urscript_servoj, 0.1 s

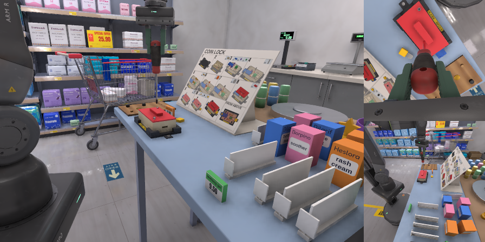R joints -48 14 75 0 91 -30, 389 265 255, 0 -1 -100, -98 21 0, 31. Torso joints 378. Base. Camera 370 -440 266, 14 93 -33, 99 -14 3
servoj([-0.8339, 0.2508, 1.3175, -0.0046, 1.5807, -0.5255])
rq_move(183)
set_torso([0.378])
set_base([0.000, 0.000, 0.0000])

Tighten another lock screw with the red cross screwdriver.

servoj([-0.8170, 0.2253, 1.3453, -0.0077, 1.5705, -1.0098])
rq_move(255)
set_base([0.000, 0.000, 0.0001])
